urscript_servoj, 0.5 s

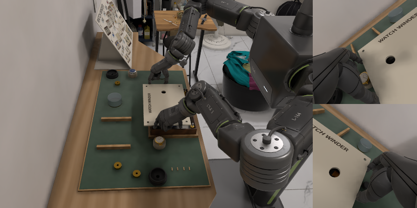R joints 97 55 -111 128 45 -63 92, 477 -150 904, 0 13 -99, 100 -2 0, 31, tips 7 11 104, 10 73 105, 5 36 60, -8 34 53, -18 33 48. L joints 92 46 -106 130 43 -72 98, 459 94 903, 0 -13 -99, -100 0 0, 55, tips 11 7 104, 12 -85 105, 5 -37 62, -8 -34 55, -17 -33 50. Torso joints 681. Base. Camera 552 685 1539, -6 -74 -67, -100 6 3
servoj([1.6971, 0.9551, -1.9454, 2.2390, 0.7869, -1.1013, 1.6013]) # right
rq_move(156) # right
set_thumb([0.007, 0.011, 0.104]) # right
set_index([0.010, 0.073, 0.105]) # right
set_middle([0.005, 0.036, 0.060]) # right
set_ring([-0.008, 0.034, 0.053]) # right
set_little([-0.018, 0.033, 0.048]) # right
servoj([1.6068, 0.7952, -1.8503, 2.2683, 0.7455, -1.2501, 1.7185]) # left
rq_move(81) # left
set_thumb([0.011, 0.007, 0.104]) # left
set_index([0.012, -0.085, 0.105]) # left
set_middle([0.005, -0.037, 0.062]) # left
set_ring([-0.008, -0.034, 0.055]) # left
set_little([-0.017, -0.033, 0.050]) # left
set_torso([0.681])
set_base([0.000, 0.000, 0.0000])

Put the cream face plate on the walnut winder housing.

servoj([1.6585, 1.0208, -1.9591, 2.3356, 0.7138, -1.1207, 1.6278]) # right
rq_move(146) # right
set_thumb([0.012, 0.007, 0.105]) # right
set_index([0.012, 0.072, 0.105]) # right
set_middle([0.005, 0.036, 0.061]) # right
servoj([1.6259, 0.7358, -1.9223, 2.3353, 0.6946, -1.2902, 1.8484]) # left
rq_move(87) # left
set_thumb([0.024, 0.005, 0.105]) # left
set_index([0.017, -0.086, 0.105]) # left
set_little([-0.017, -0.033, 0.051]) # left
set_torso([0.684])
set_base([0.000, 0.000, -0.0001])
